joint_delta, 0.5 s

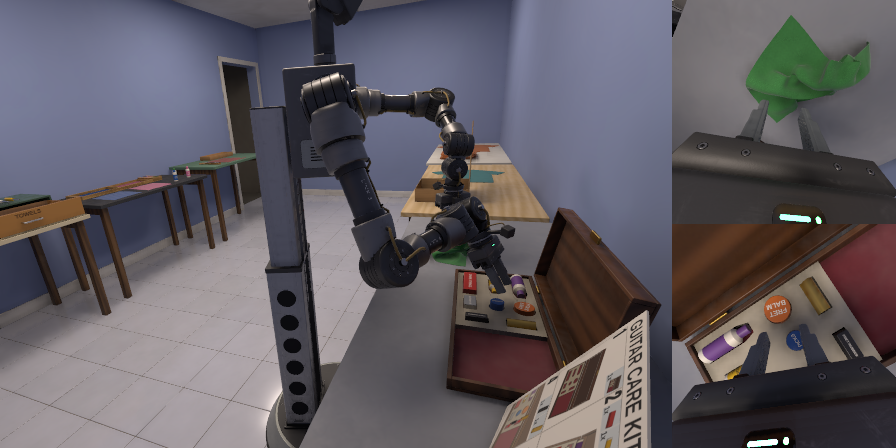R joints 15 23 -37 108 -17 -97 -90, 493 -245 83, 41 -30 -86, -60 -80 -1, 42. L joints 89 14 -123 102 -57 -8 100, 457 127 120, 0 0 -100, 97 23 0, 42. Torso joints 894. Base. Camera 125 -1067 546, -7 95 -32, 100 5 -6

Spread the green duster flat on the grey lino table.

R535250574373649338601500 L467449497419511510478500 B500500500
